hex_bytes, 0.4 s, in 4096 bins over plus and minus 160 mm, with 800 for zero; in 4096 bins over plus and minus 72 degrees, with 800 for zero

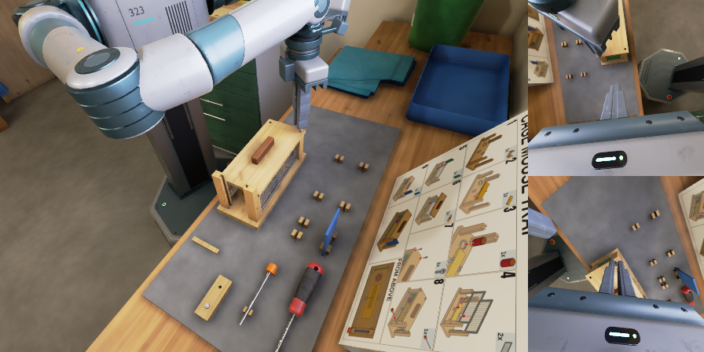R 59 424 542, 0 100 0, 34 0 -94, 8. L 84 367 667, -17 94 -30, -86 0 50, 0. Base. Camera 1362, -5 75 66, 100 7 0

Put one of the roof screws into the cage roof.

7E8809801800800800FFF800800800800800800FFF800800800
